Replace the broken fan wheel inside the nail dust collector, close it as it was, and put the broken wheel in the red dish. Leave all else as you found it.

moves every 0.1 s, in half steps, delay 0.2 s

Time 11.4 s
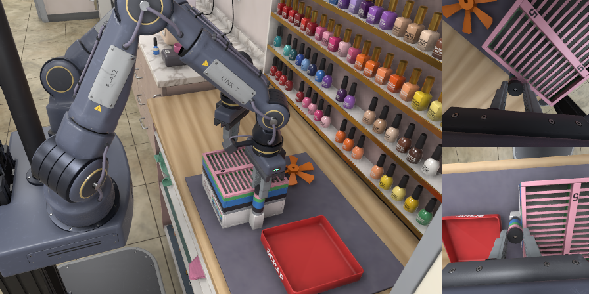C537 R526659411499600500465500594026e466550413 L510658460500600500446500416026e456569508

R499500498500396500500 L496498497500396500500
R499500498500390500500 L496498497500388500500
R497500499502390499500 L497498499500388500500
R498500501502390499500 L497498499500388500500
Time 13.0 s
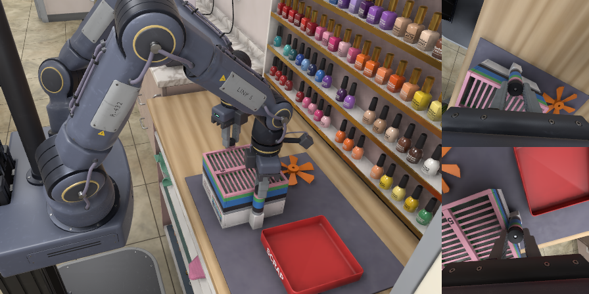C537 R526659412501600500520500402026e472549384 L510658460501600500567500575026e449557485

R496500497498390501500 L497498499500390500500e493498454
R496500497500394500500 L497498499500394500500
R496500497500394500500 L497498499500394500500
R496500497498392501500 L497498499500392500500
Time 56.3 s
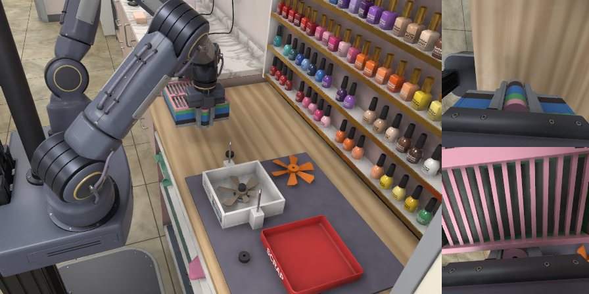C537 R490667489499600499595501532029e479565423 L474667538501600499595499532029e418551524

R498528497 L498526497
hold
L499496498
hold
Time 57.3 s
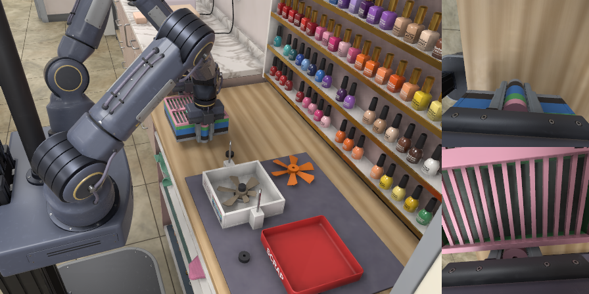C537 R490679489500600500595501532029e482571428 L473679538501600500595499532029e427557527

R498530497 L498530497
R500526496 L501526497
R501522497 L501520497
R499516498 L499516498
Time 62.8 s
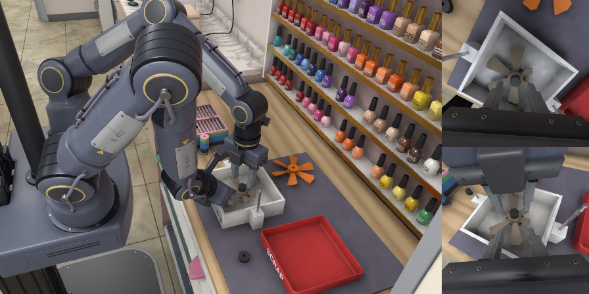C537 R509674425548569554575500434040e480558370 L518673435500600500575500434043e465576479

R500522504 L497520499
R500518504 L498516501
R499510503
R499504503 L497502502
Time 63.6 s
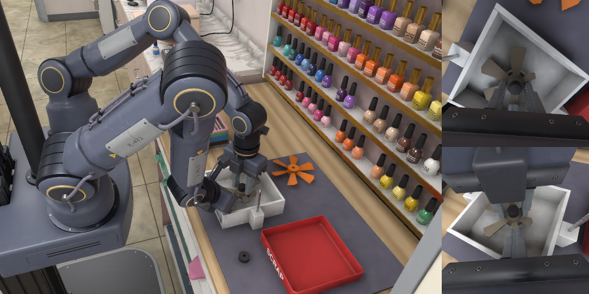C537 R511681427548569554575500434000e489565374 L518680436500600500575500434034e467579478

L498498501500500500466
hold
hold
hold
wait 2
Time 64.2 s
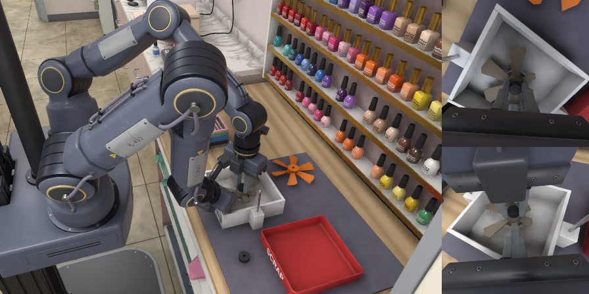C537 R511681427548569555575500434000e489565374 L518680436500600500575500434021e467579478

L498496501
R498504501 L498494501
R498506501 L498490501
R499508498 L498488501
R499510498 L498484501
R499508498 L498492501
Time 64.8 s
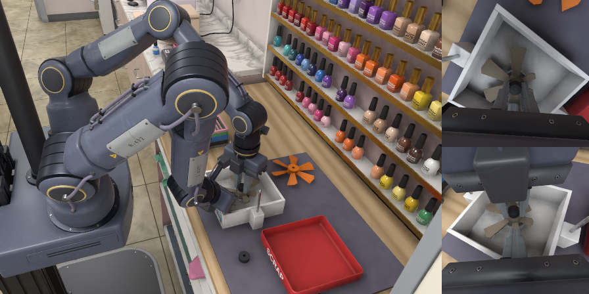C537 R511681428548569555575500434000e489566374 L518679436500600500575500434020e467579478

R499508498 L500492500
L498492501
L497492499
hold
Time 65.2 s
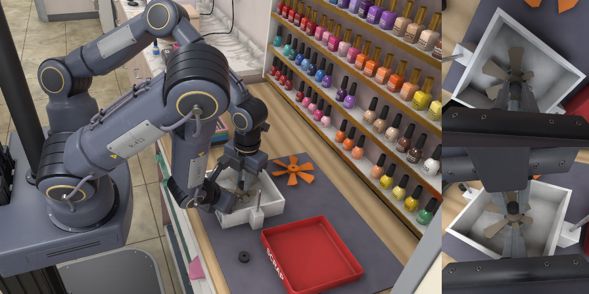C537 R511681428548569555576500434000e490566374 L518677436500600500575500434020e467578478

L498498501
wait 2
R496496497 L498474501
R495482496 L498448501
R493468495 L497424499
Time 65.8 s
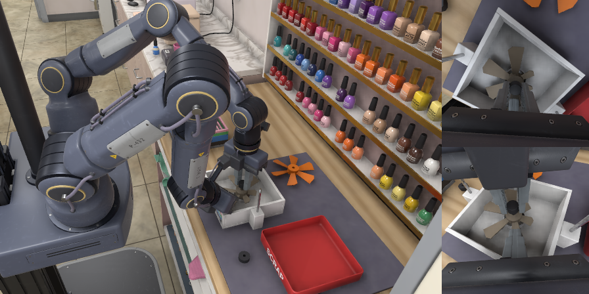C537 R511682428548569555576500434000e490566374 L518676436500600500575500434020e466578479

R493460495 L497412499
R494466497 L498426501
R495474498 L498450501
L498474501
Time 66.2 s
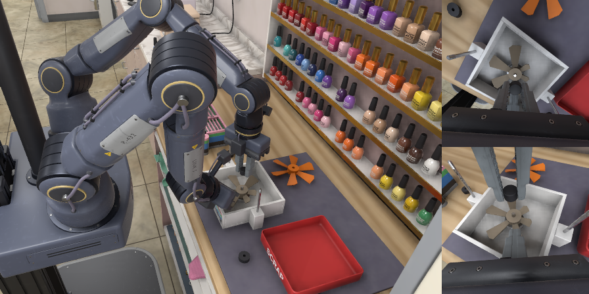C537 R511676426548569554575500434000e484560372 L518662435500600500575500434020e462571480

hold
R499498503
hold
R498498501
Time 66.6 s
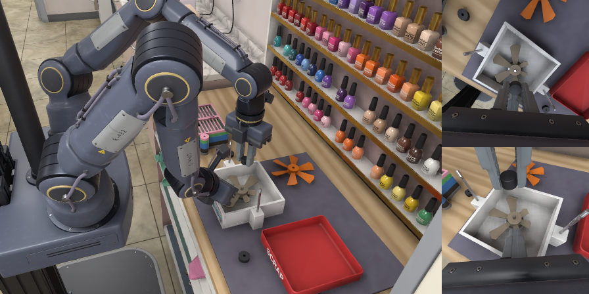C537 R510673426547569554575500434000e480558371 L518655435500600500575500434020e460569481

hold
R498498501500500500540 L493492513
R498498501500500500540 L485478531
R497498502500500500540 L479470548499492498500
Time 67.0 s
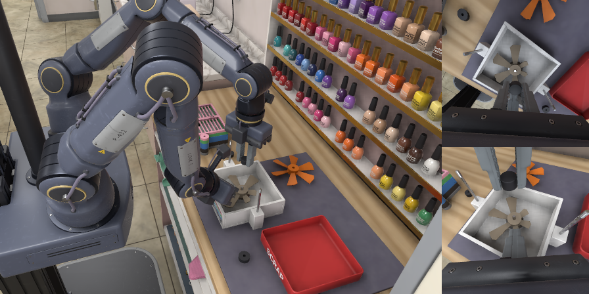C537 R510673426547569554575500434000e480557371 L518655436500600500575500434020e460569481

R497500502500500500540 L473472563500478500500
R499500503497502502540 L471480567500468500500
R505498504490508508531 L472492561500464500500
R508498507484512513500 L475498558500462500500
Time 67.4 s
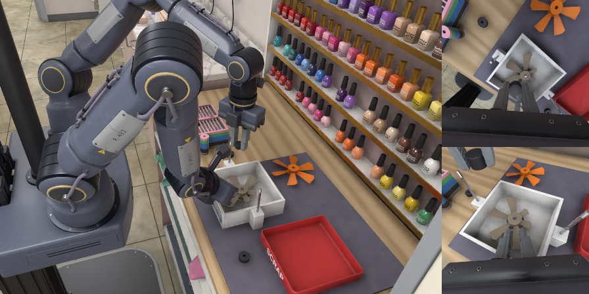C537 R510673426547570554575500434022e480557371 L514649447500600500582500443020e455563488

R509500509480516518500 L478498556501462502500
R509500511479518521500 L477498554501464502500
R508498514480520522500 L476498555500462500500
R508498514480520525500 L476498555500462500500
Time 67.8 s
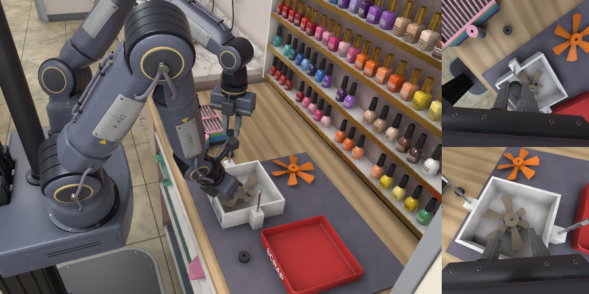C537 R512673428544580541568500427046e476553378 L509649459500600500595500468020e448557494

R509498511480520525500 L477498554500462500500
R510498513481520524500 L477500554500462500500
R508496514484520525500 L476500555502462499500
R505496513484518525500 L476498552502464499500
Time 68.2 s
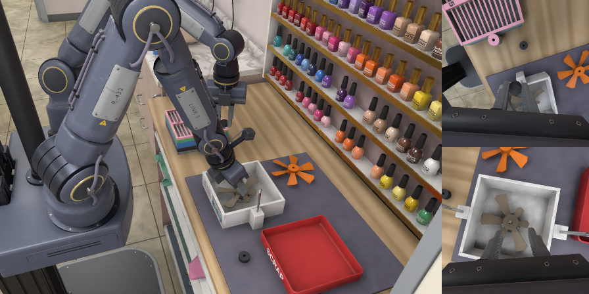C537 R515673430532592522556500417046e469548396 L504649471500600500600500497020e442554499

R507496512485518527500 L479498548500464500500
R508496514485520527500 L481498545501468502500
R507496512486520528500 L485498531501478502500
R503504510490516524500 L490498519500486500500
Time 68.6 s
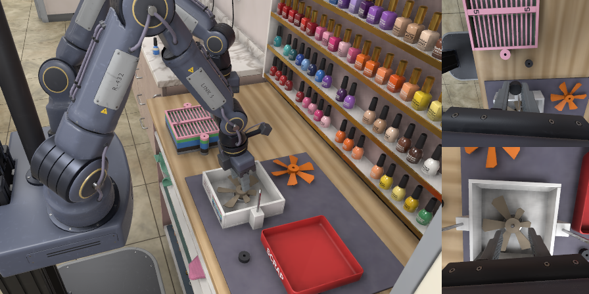C537 R517672434515598508544500410046e465549413 L500649482500600500597500524020e436551503

R501516506493510516500
R497518504496504509500
hold
hold
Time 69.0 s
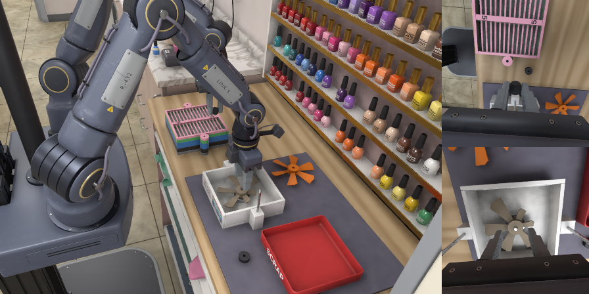C537 R518674436501600500534499406046e468555421 L498649486500600500595500533020e434550504

hold
hold
hold
R502498499
hold
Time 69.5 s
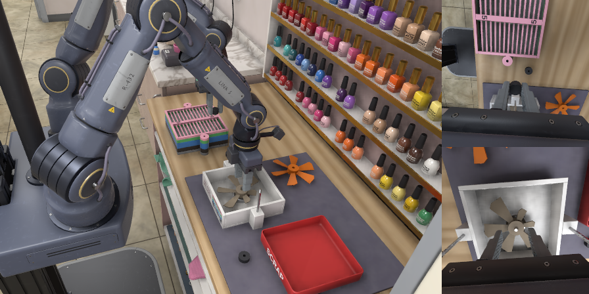C537 R518675436500600500534500406046e469556422 L498649486500600500595500532020e434550504

R499500498
hold
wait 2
R499516498
R498532497
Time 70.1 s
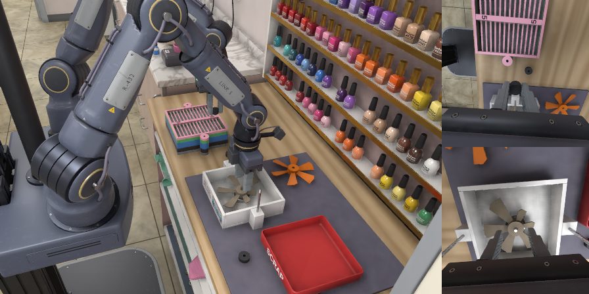C537 R518675436500600500534500406046e469556422 L498649486500600500595500532020e434550504

R496532497
R497522499
R497512499
hold
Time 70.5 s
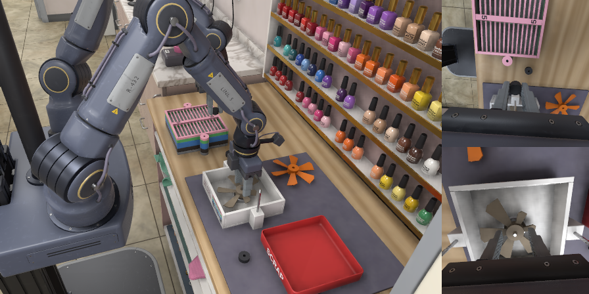C537 R518680435500600500534500406046e472559423 L498649486500600500595500532020e434550504

hold
R499498498500502500460
R499498498500502500460
R497498499500500500460
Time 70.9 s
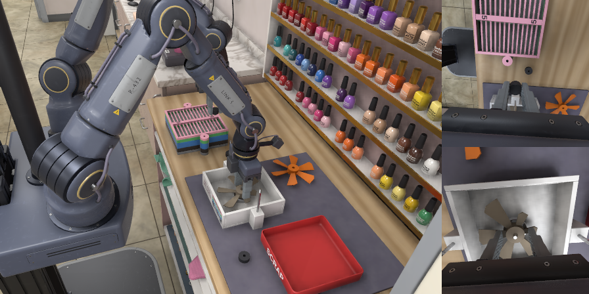C537 R518682435500600500534500406046e473559423 L498649486500600500595500532020e434550504

hold
hold
R499500498500500500466
R499498498
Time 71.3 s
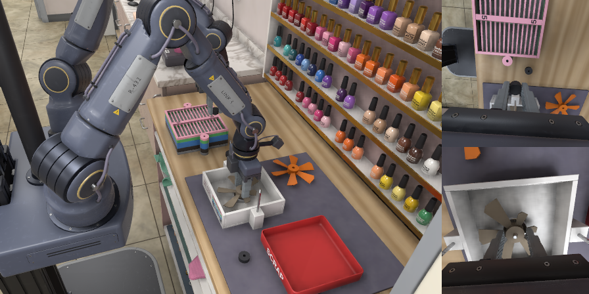C537 R518681435500600500534500406033e473559423 L498649486500600500595500532020e434550504

R499494498
R499488498
R500482500
R500480500
R500480500
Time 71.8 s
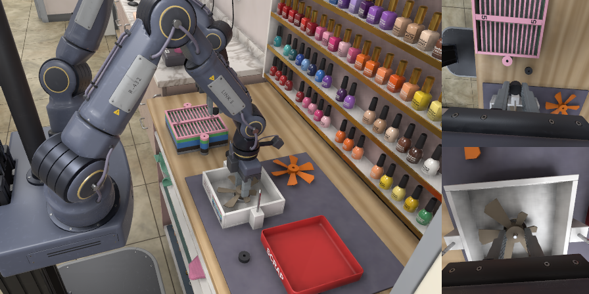C537 R518681435499600500534500406032e473559423 L498649486500600500595500532020e434550504

R499480498
R499480498
R500480500
R500480500
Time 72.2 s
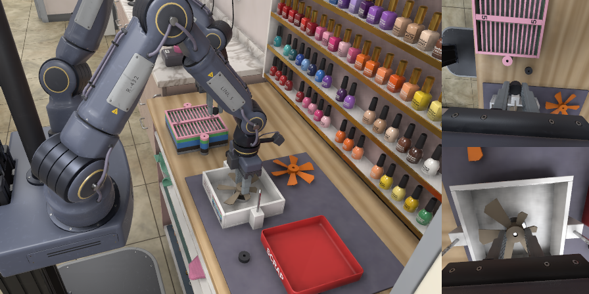C537 R518678435499600500534500406032e471558422 L498649486500600500595500532020e434550504

R500476500
R500480500
hold
hold
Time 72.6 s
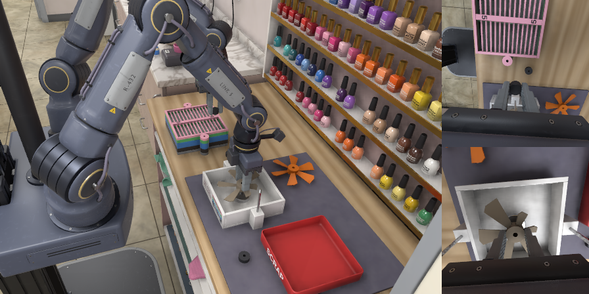C537 R518675435499600500534500406032e470556421 L498649486500600500595500532020e434550504

hold
R497474499
R497444499e471478489
R497418499e457470480
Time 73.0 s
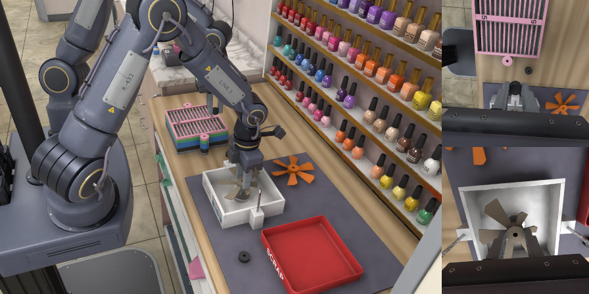C537 R518673435500600500534500406032e469555421 L498649486500600500595500532020e434550504

R500406496e458466471 Le501500493
R517416472500500500500e477474463
R539440446
R557470425
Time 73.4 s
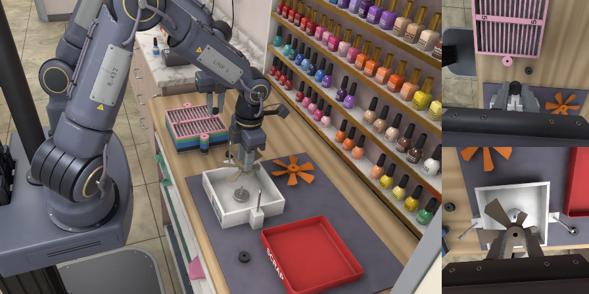C537 R519655435500600500534500406032e461549416 L498649486500600500595500532020e434550504

R566488413
R567498410
R567498410
R567500410
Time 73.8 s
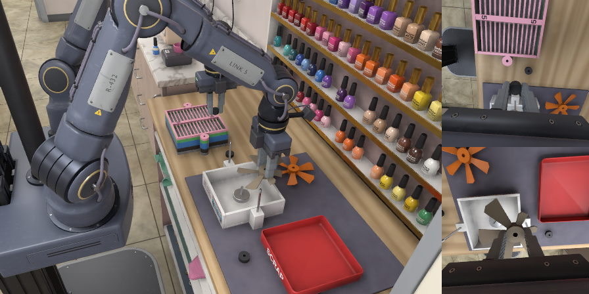C537 R531650418499600500534500406032e465548408 L498649486500600500595500532020e434550504

R568500409
R568502412e554534477
R564510414e555540479
R548544434e555546483
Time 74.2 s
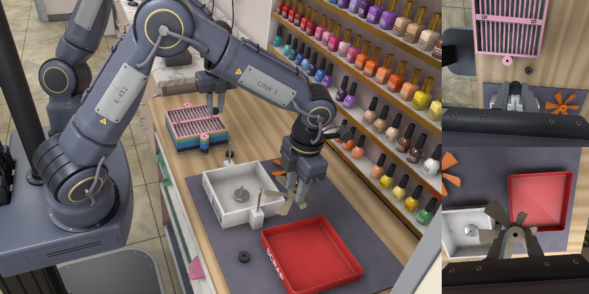C537 R546650399499600500534500406032e476553401 L498649486500600500595500532020e434550504

R531578457e554550490
R514600481e548550501
R502606495e544550505
R497596502
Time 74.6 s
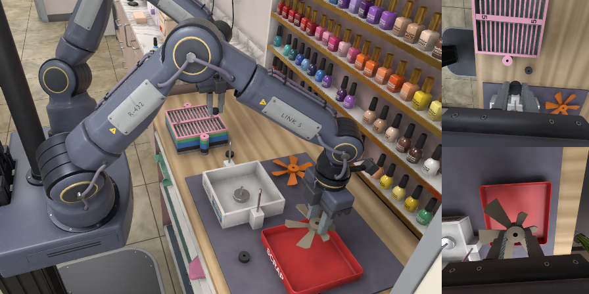C537 R556662386499600500534500406032e488563397 L498649486500600500595500532020e434549504

R497576502
R497552502
R498530501
R498518501
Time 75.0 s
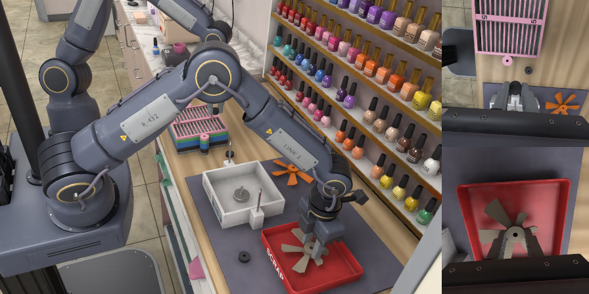C537 R556682386499600500534500406032e496573397 L498649486500600500595500532020e434549503

R497516499
R498510501
hold
hold
